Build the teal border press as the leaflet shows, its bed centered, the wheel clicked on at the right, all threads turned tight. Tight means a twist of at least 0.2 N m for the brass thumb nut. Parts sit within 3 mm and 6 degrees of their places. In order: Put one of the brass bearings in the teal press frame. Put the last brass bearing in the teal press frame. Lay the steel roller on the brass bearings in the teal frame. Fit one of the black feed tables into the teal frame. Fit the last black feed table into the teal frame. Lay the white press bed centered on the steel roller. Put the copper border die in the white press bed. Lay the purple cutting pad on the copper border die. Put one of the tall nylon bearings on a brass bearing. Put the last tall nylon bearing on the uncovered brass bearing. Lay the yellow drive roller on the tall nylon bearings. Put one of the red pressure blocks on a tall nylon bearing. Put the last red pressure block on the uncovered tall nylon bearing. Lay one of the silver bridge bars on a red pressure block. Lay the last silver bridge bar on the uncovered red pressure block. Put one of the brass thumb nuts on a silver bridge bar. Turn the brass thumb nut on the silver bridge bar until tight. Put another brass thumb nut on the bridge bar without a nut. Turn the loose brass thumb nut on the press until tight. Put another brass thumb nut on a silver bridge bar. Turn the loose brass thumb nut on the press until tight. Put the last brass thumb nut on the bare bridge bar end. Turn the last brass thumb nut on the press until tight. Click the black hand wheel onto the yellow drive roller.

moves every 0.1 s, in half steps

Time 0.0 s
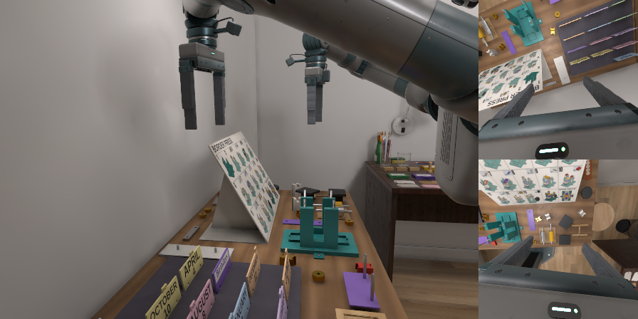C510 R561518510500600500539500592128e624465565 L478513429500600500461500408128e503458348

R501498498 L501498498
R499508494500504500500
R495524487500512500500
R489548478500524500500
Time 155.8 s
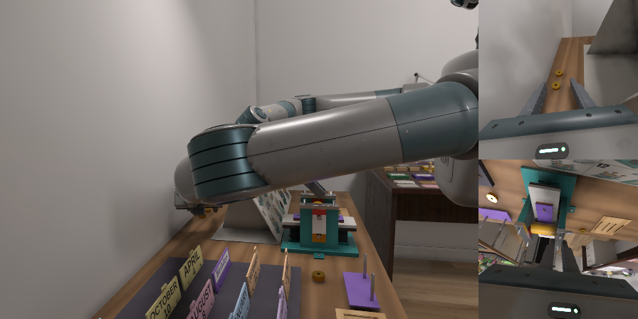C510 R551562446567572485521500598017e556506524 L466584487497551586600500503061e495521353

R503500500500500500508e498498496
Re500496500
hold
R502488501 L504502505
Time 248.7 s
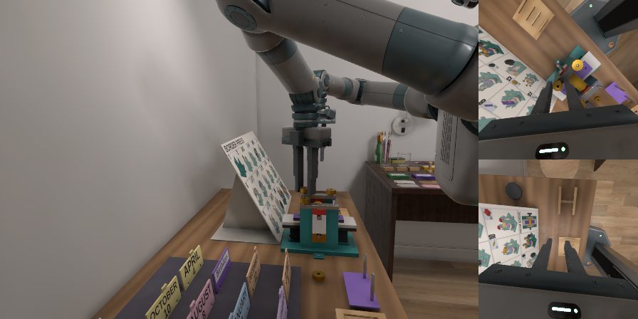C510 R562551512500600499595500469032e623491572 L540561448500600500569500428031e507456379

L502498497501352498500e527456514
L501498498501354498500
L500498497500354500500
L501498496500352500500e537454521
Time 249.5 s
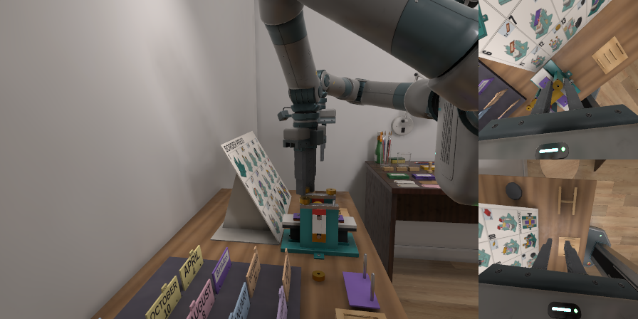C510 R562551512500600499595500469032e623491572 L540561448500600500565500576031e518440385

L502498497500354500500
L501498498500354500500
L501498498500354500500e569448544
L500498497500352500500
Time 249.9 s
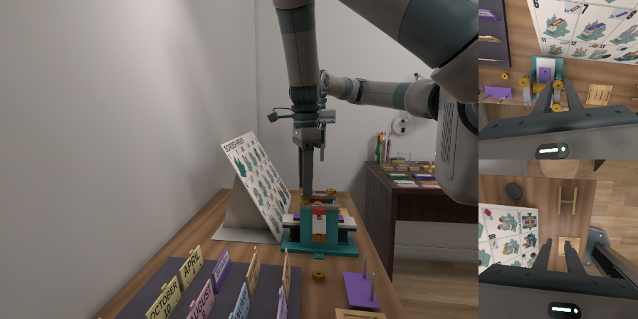C510 R562551512500600499595500469032e623491572 L540561448500600500488500599031e528431391

L500498497500368500500
L501498498500444500500
L501498498500534500469
L500498497500604500500
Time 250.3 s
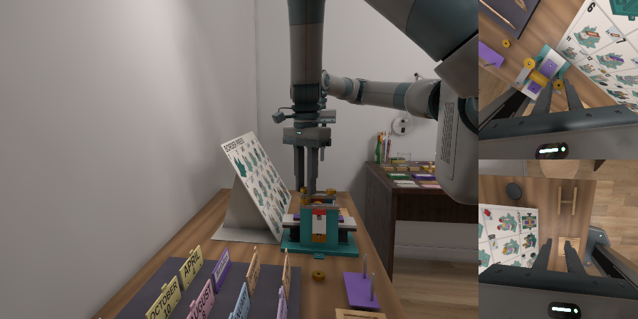C510 R562551512500600499595500469032e623491572 L540561448500600500448500585024e535426395

L499498494500636500500
L501498496502646501500
L501498496502648501500
L500498497502648501500
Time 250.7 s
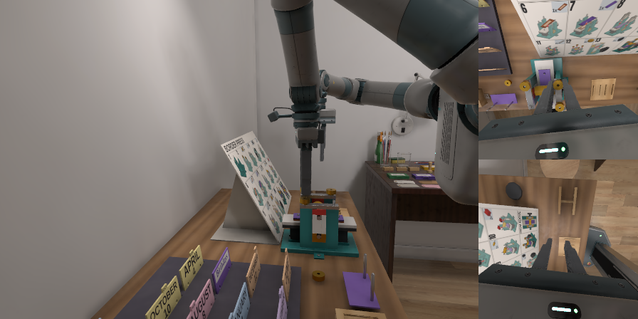C510 R562551512500600499595500469032e623491571 L540561448500600499523501597023e524434389

L500498497502646501500
L501498498502646501500
L500498500503646500500e451558473
L500498500501648498500
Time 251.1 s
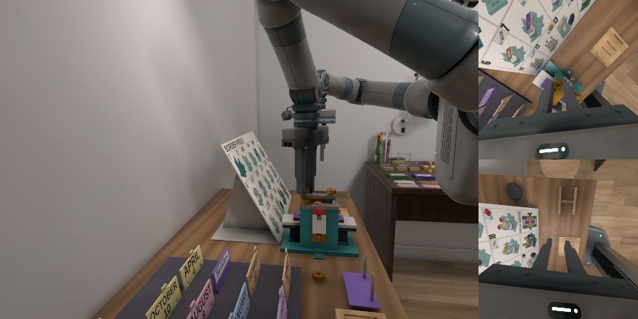C510 R562551512500600499595500469032e623491572 L540561448500600499587501549023e515444383

L502498501501648498500
L503498500501648498500e462554481
L503498500503648500500
L504498501503648500500
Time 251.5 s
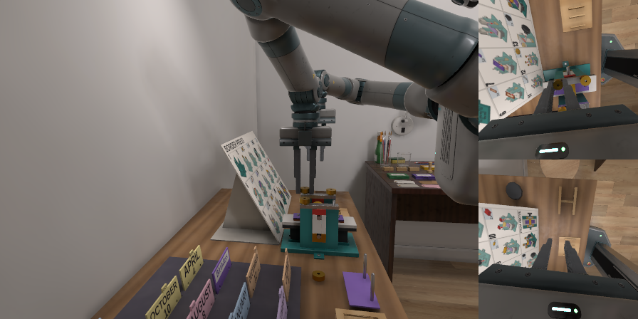C510 R562551512500600499595500469032e623491572 L539561448500600500598500478023e509452380

L504498501500648500500e472548488
L504498501500648500500
L506498499500648500500e479544492
L506498499501648498500
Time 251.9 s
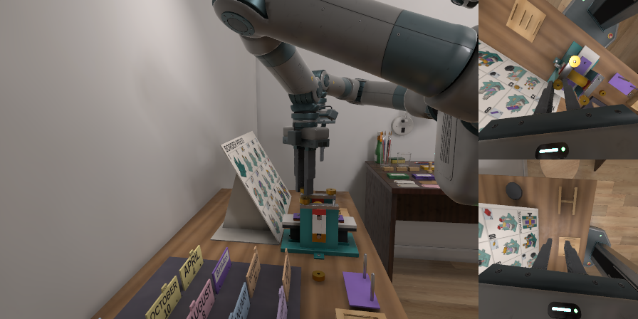C510 R562551512500600499595500469032e623491572 L539561448499600500540500408023e505459378

L507498497501648498500e482536490
L507498497500648500500
L507498497500648500500
L507498497500648500500
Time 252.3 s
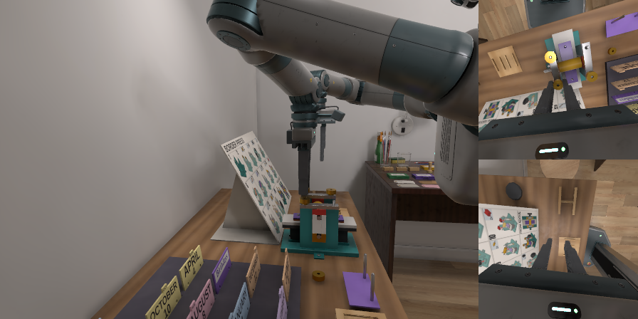C510 R562551512500600499595500469032e623491572 L539561448500600500459500409023e502465377

L506498495500648500500e486536495
L506496495500648500500e490532498
L505496493500646500500e491528496
L505496493500646500500e491530496
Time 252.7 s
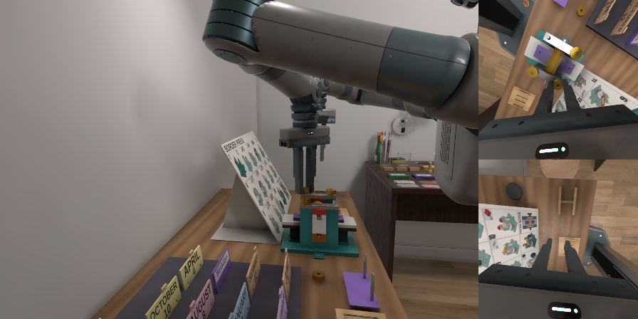C510 R562551512500600499595500469032e623491572 L540561449500600500405500468023e500470377

L505496493500640500500e493528500
L503496492500602500500
L502496494499558502500
hold
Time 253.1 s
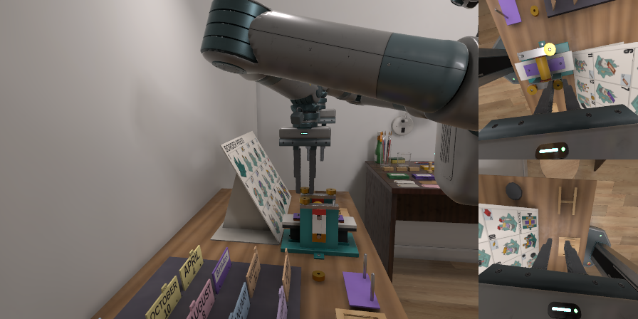C510 R562551512500600499595500469032e623491572 L540561449500600500405500530023e499474376

hold
hold
hold
L502496494500452500510
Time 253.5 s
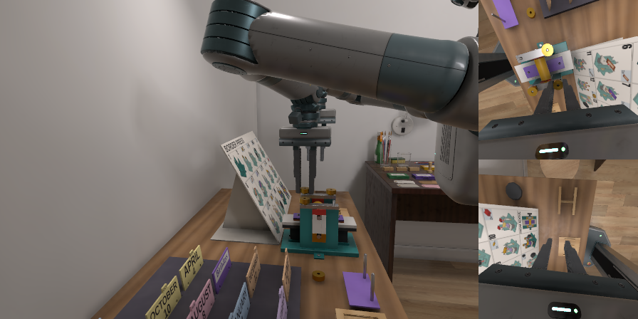C510 R562551512500600499595500469032e623491572 L540561449500600500406500533023e499474376

L502496494500406500507
L503498495498370499500e508476506
L502500497498358499500
L501498498498354499500e511468505
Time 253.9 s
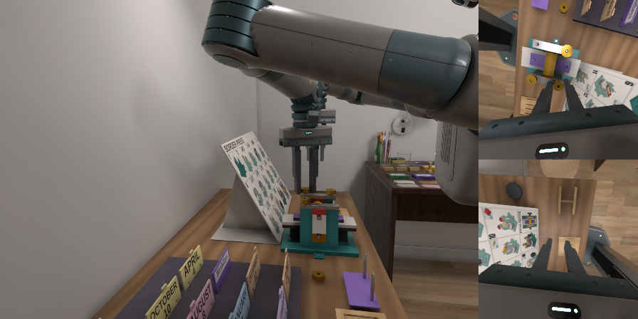C510 R562551512500600499595500469032e623491571 L540561448500600500403500475030e500471376

L502498497500352500500
L501498498500352500500e510468502
L502498497500352500500
L501498498501352498500e514468505
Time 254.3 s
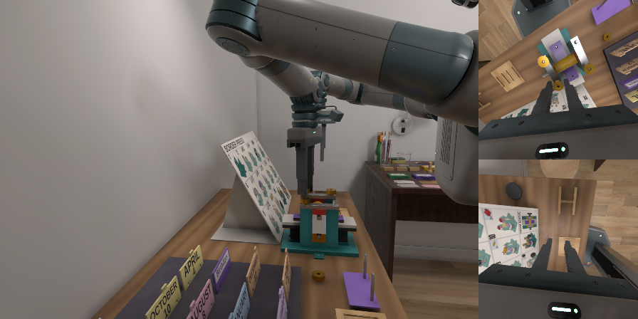C510 R562551512500600499595500469032e623491572 L540561448500600500454500411030e502466377

L502498497501352498500
L501498498501354498500e517464507
L502498497500354500500
L501498498500352500500
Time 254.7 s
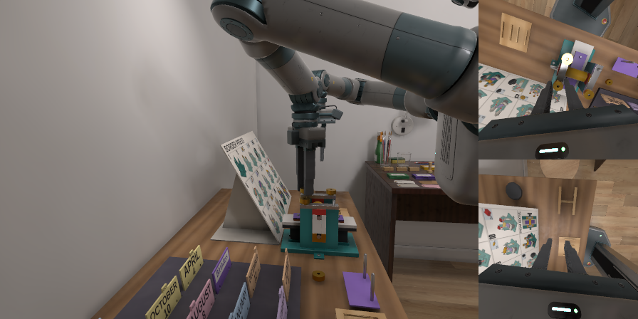C510 R562551512500600499595500469032e623491572 L540561448500600500534500406030e505459378

L501498498500352500500e520462509
L500498497500352500500
L500498497500352500500e525456513
L502498497500352500500
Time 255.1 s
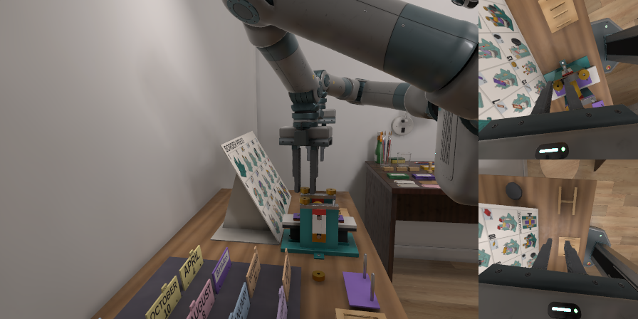C510 R562551512500600499595500469032e623491572 L540561448500600500588500453030e508453380

L502498497500352500500e530454516
L502498497500354500500
L501498498500354500500e538452519
L501498498500352500500
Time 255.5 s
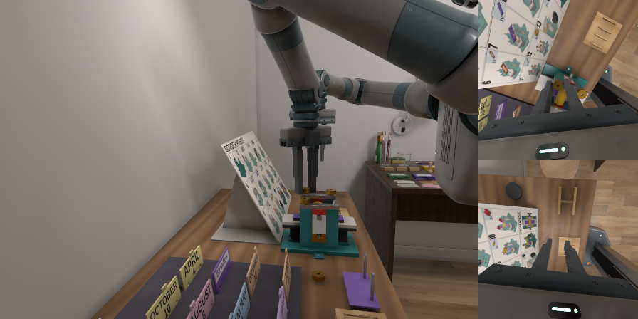C510 R562551512500600499595500469032e623491572 L540561448500600500590500543030e514445383

L501498498500352500500
L500498497500352500500e550448530
L501498496500352500500
L501498496500352500500
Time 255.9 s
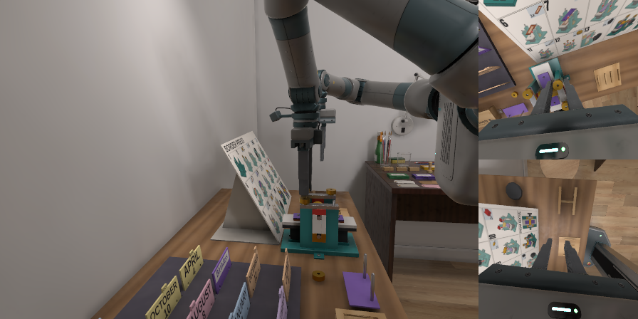C510 R562551512500600499595500469032e623491572 L540561448500600500529500596030e522436387

L502498497500354500500
L501498498500354500500
L501498498500354500500
L501500498500352500500
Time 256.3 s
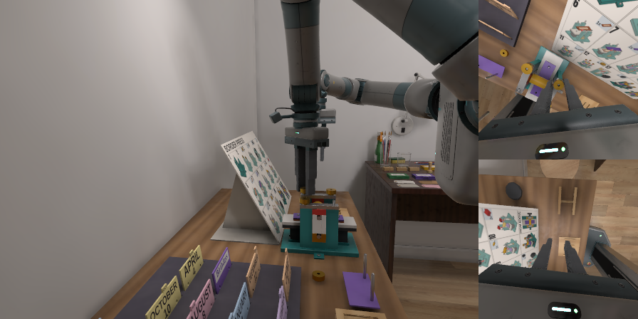C510 R562551512500600499595500469032e623491572 L540561448500600500449500586030e533428394

L500500497500368500500
L500498497499444502500
L500498497500534500470
L501498496500604500500
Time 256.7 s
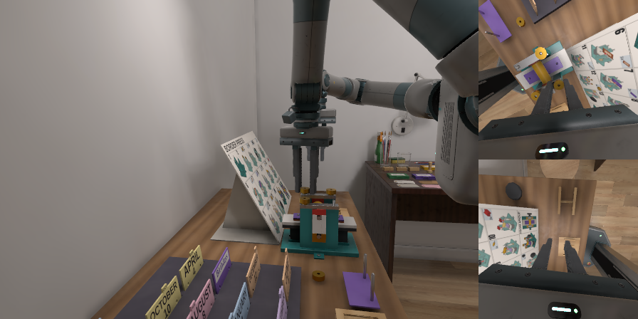C510 R562551512500600499595500469032e622491571 L540561448500600500415500552029e540424398

L502500494500636500500
L502498494500646500500
L501498496500650500500
L501498496500650500500
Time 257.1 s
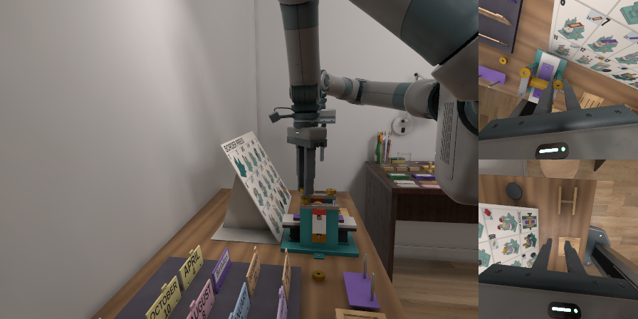C510 R562551512500600499595500469032e623491572 L540561448500600500481500598024e529430392

L501498496502650501500
L500498497502648501500
L500498497500646500500
L501498498500646500500
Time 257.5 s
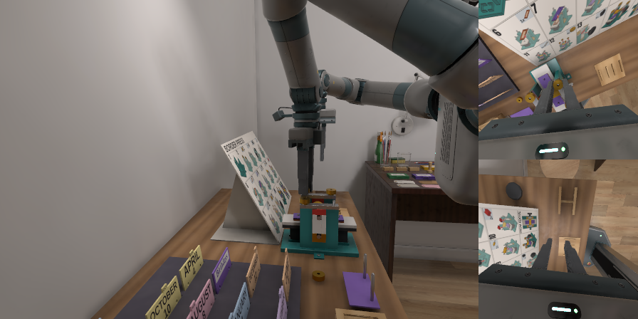C510 R562551512500600499595500469032e623491572 L540561448499600500560501580024e518440385

L500498500500648500500e451560476
L500498500501648498500
L502498501501648498500e462554481
L502498501501648498500
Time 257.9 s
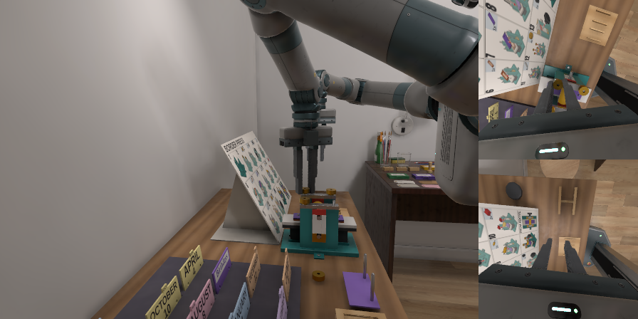C510 R562551512500600499595500469032e623491572 L540561448500600499600501509024e511449381

L503498500501648498500
L504498501501648498500e470546484
L504498501501648498500
L504498501501648498500
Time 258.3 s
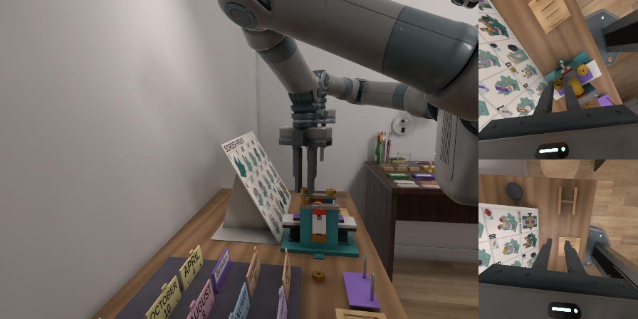C510 R562551512500600499595500469032e623491572 L539561448500600499580500441024e506456379

L506498499501648498500e478544490
L506498499501646498500
L507498497501646498500
L507498497500648500500e481540492
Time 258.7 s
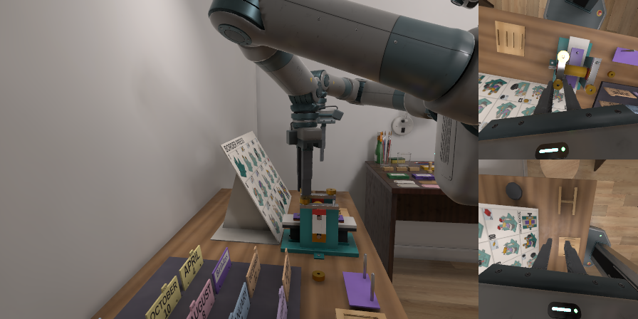C510 R562551512500600499595500469032e623491572 L539561448500600500511500401024e503463378

L507498497500648500500
L507498497500648500500e486532495
L506498495500648500500
L506498495500648500500
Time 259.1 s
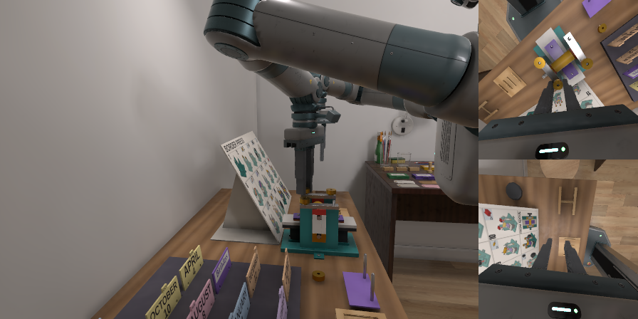C510 R562551512500600499595500469032e623491572 L539561448500600500434500425024e501469377

L505498493498648499500e490532498
L503498495498648499500e491528499
L503496495500640500500
L503496495500602500500
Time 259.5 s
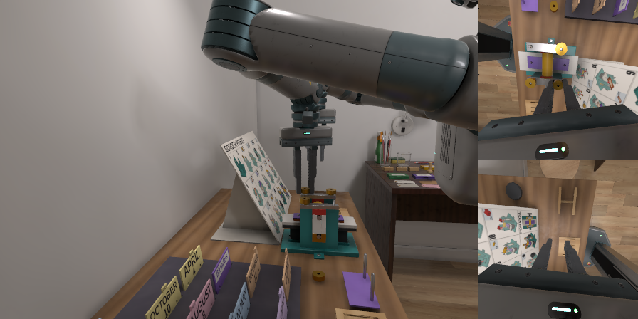C510 R562551512500600499595500469032e623491572 L540561448500600500400500508023e499473376

hold
L502496494500522500500
hold
hold
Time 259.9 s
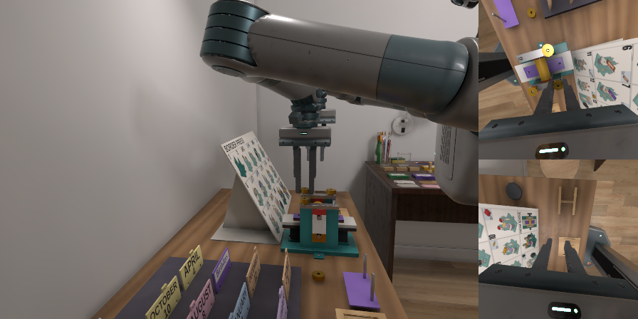C510 R562551512500600499595500469032e623491572 L540561448500600500406500533023e498475376

hold
L502496494500454500510
L502496494498408499507e507480505
L503496495498370499500
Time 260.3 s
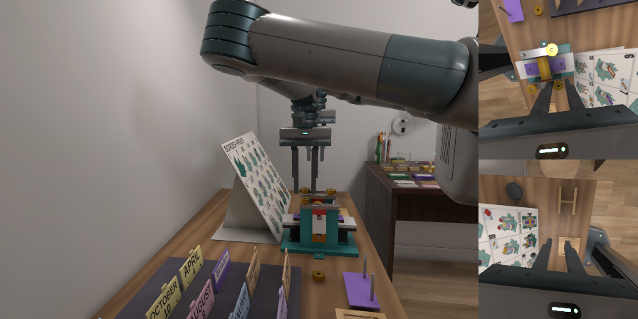C510 R562551512500600499595500469032e623491572 L540561448500600500403500522033e499474375

L504500498498356499500
L503500500500354500500e511472508
L501500498500352500500
L501498498500352500500e512466504
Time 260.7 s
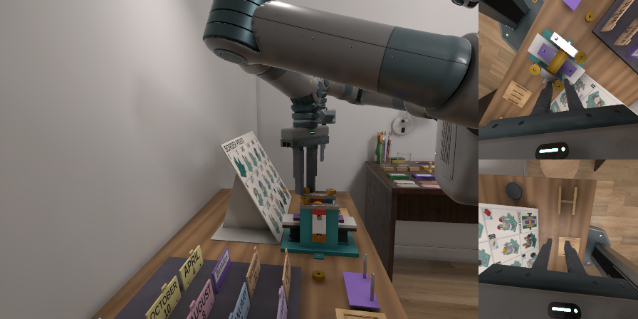C510 R562551512500600499595500469032e623491572 L540561448500600500422500438030e500469377

L502498497501352498500
L502498497501352498500e514466505
L501498498501352498500
L501498498500352500500e516464509
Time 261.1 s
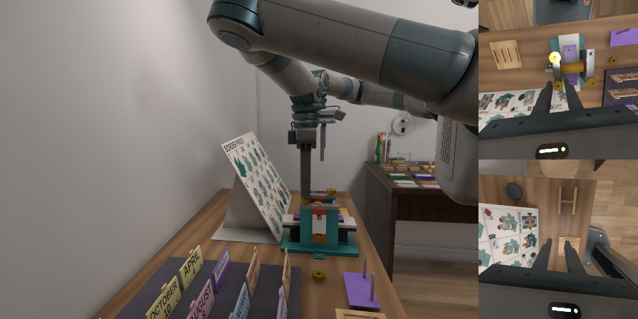C510 R562551512500600499595500469032e623491572 L540561448500600500483500401030e503464377

L501498498498354499500
L501498498500354500500e519462508
L501498496500352500500
L501498496500352500500e522460510
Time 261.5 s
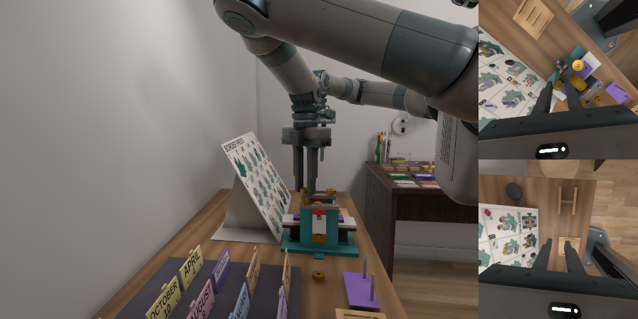C510 R562551512500600499595500469032e623491572 L540561448500600500561500421030e506457379

L502498497501352498500
L501498498501352498500e525456513
L501498498500352500500
L500498497500352500500
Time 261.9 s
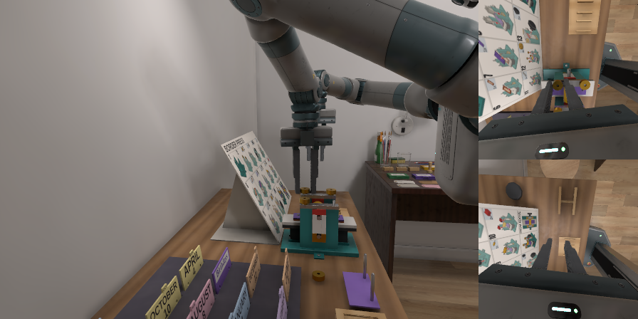C510 R562551512500600499595500469032e623491572 L540561448500600500600500503030e510450381

L502498497500354500500e535454520
L501498498500354500500
L502498497500352500500
L501498498500352500500e548448529
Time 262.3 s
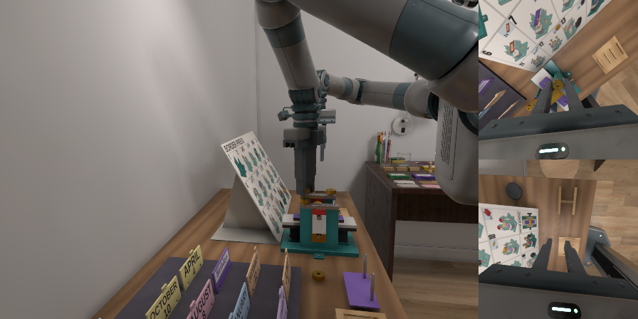C510 R562551512500600499595500469032e623491572 L540561448500600500565500576030e516442384

L501498498500352500500
L501498498500354500500
L500498497500352500500
L501498496500352500500
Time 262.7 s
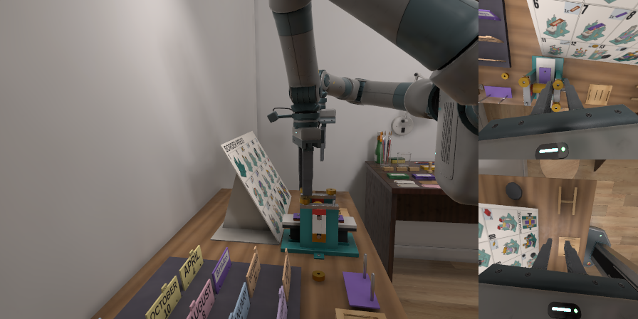C510 R562551512500600499595500469032e623491572 L540561448500600500488500599030e525433389

L501498496500352500500
L502498497500354500500
L501498498500368500500
L501498498500446500500
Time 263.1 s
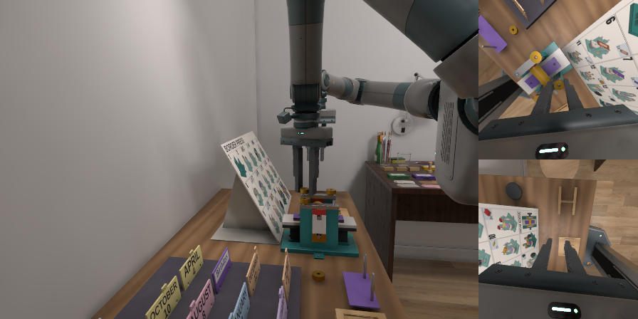C510 R562551512500600499595500469032e623491571 L540561448500600500419500559030e537425396

L500498497500534500470
L500498497500604500500
L502500494500634500500
L502500494500646500500
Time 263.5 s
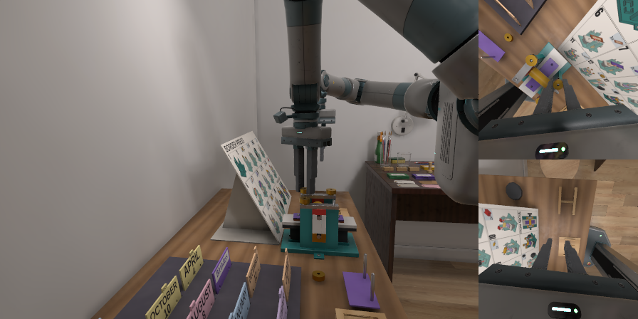C510 R562551512500600499595500469032e622491571 L540561448500600500435500576025e533428394

L501500496500648500500
L501498496500650500500
L500498497500650500500
L500498497500648500500
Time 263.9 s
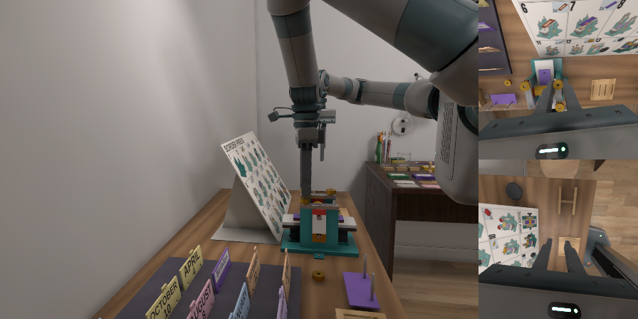C510 R562551512500600499595500469032e623491572 L540561448500600500523500597025e521437387

L500498497502648501500e446560472
L501498498502646501500
L501498498502648501500
L500498500500648500500e461554480
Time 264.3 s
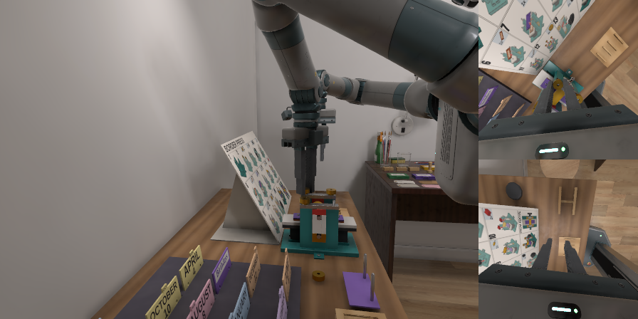C510 R562551512500600499595500469032e623491572 L540561448500600500587500549025e513446382

L502498501500648500500
L503498500500648500500
L503498500501648498500e470548487
L504498501501648498500
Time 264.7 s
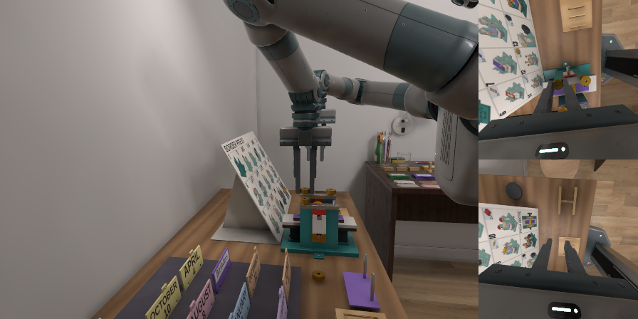C510 R562551512500600499595500469032e623491572 L539561448500600499595500468025e508454380

L504498501501648498500
L504498501501648498500e476546488
L506498499501648498500
L506498499501648498500
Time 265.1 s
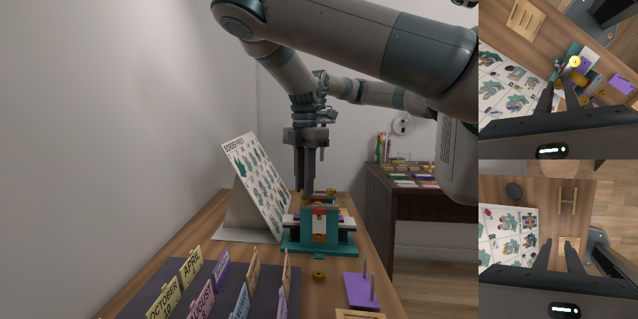C510 R562551512500600499595500469032e623491572 L539561448500600500540500408025e504461378

L507498497500648500500e481540492
L507498497500648500500
L507498497500648500500e486534495
L507498497500648500500
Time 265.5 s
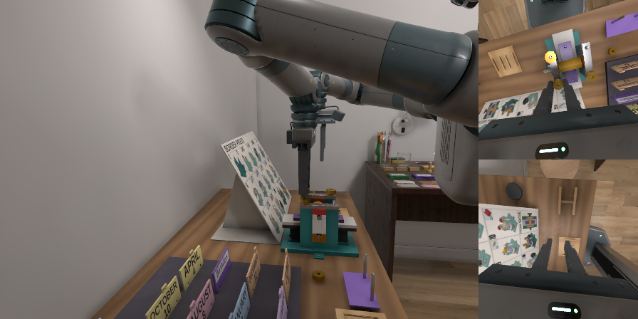C510 R562551512500600499595500469032e623491572 L539561448500600500469500405025e501467377

L506498495500648500500e490532498
L506498495500648500500e490532498
L505498493500648500500e491530499
L505498493500648500500e491530499
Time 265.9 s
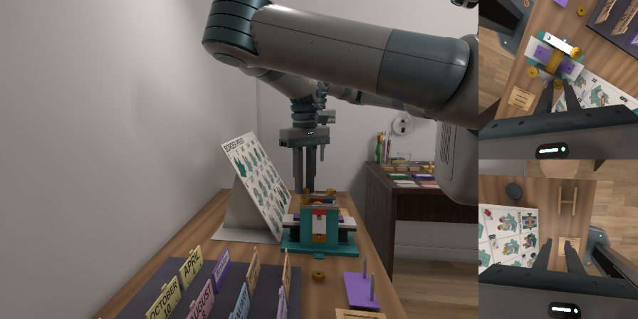C510 R562551512500600499595500469032e623491572 L540561449500600500405500469025e500472376

L505496493500640500500
L503496492499602502500
hold
hold
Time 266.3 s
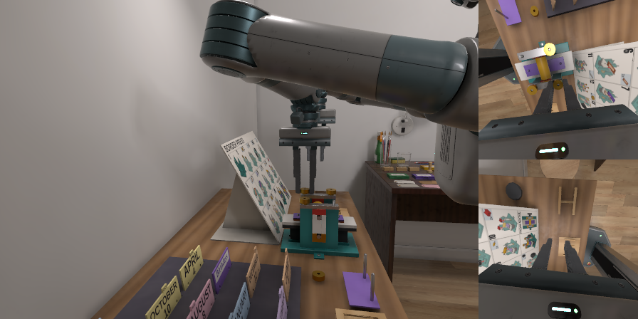C510 R562551512500600499595500469032e623491572 L540561449500600500405500530025e498476376

hold
hold
hold
L502496494500456500510
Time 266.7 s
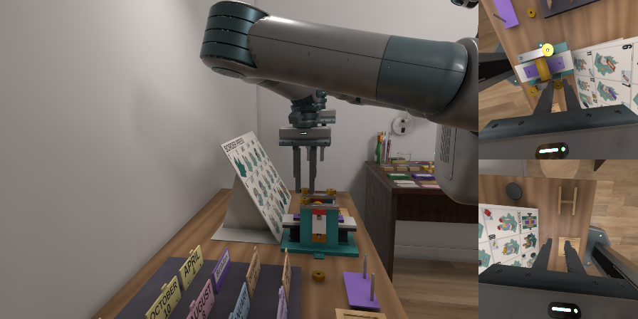C510 R562551512500600499595500469032e623491572 L540561449500600500405500532025e498476376

L502496494500410500506e506482502
L502496494500374500500
L502498497500362500500e511470508
L501500498498360499500
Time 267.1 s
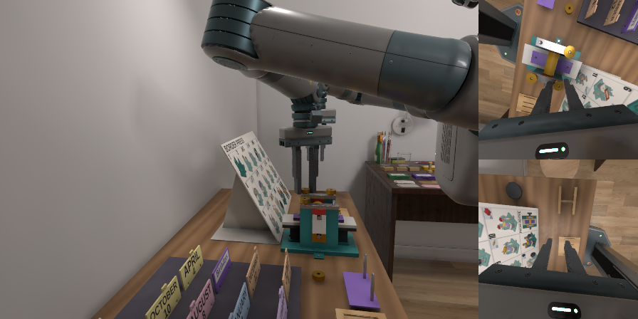C510 R562551512500600499595500469032e623491571 L540561448500600500406500467031e499472376

L501500498498360499500
L502500497498358499500e509474504
L502498497500358500500
L501498498500358500500e512466504
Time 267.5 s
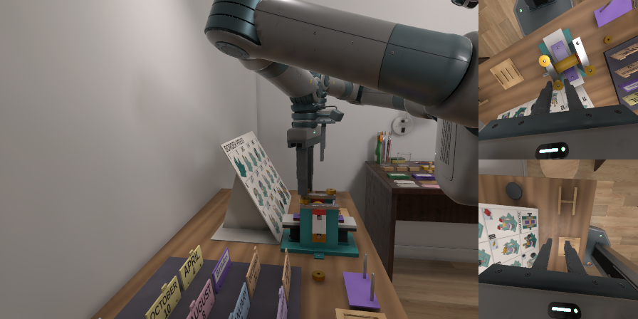C510 R562551512500600499595500469032e623491572 L540561448500600499449500414031e501468377

L501498498500358500500
L501498498500358500500
L501498498500358500500e514468505
L501498498502358501500
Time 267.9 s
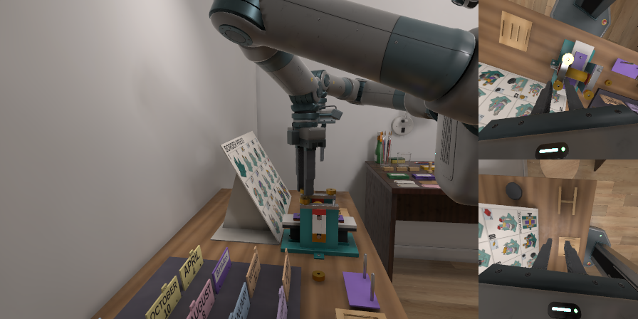C510 R562551512500600499595500469032e623491572 L540561448500600499536499407031e503462378

L502498497503358500500e518462505
L502498497501358498500
L502498497501358498500
L500498497500358500500e522460510
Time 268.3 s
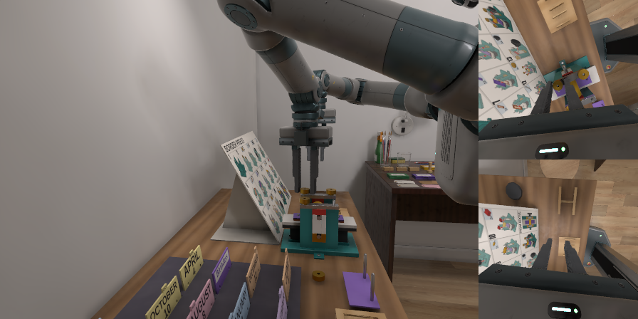C510 R562551512500600499595500469032e623491572 L540561448500600500592500461031e506456379

L500498497500358500500
L501498498500358500500e530454516
L502498497500358500500
L502498497500358500500
